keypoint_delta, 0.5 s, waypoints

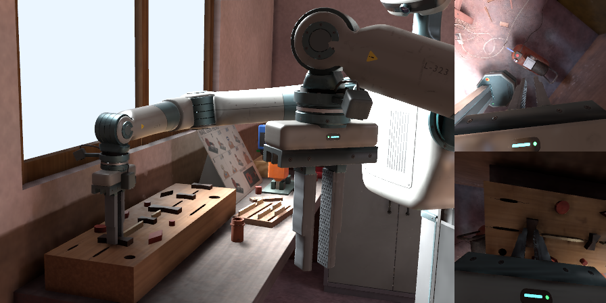R -256 429 1278, 0 100 0, 30 0 95, 17. L 112 240 655, -1 100 0, -92 -1 -38, 21. Base. Camera 528, 0 17 99, 100 -2 0

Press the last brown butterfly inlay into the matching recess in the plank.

R500498499505501516495501483 L497501500502500500502499500 B500500500
